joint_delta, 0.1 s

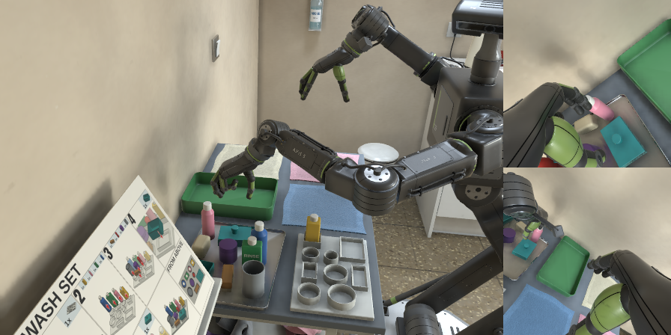R joints 121 14 -83 101 -94 96 -94, 426 27 392, 0 0 -100, 100 0 0, 96, tips 15 -12 123, 21 106 124, 4 106 125, -13 107 122, -28 104 102. L joints 78 37 -73 79 55 -68 43, 645 204 162, 0 -1 -100, -100 1 0, 62, tips 15 -8 124, 24 -85 125, 6 -85 125, -10 -40 66, -21 -39 59. Torso joints 419. Base. Camera 422 1255 818, 15 -87 -47, -99 -17 1

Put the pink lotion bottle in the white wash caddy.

L510441506374510535436500t500500500i500500500m500500500r500500499l500500499 B500500500
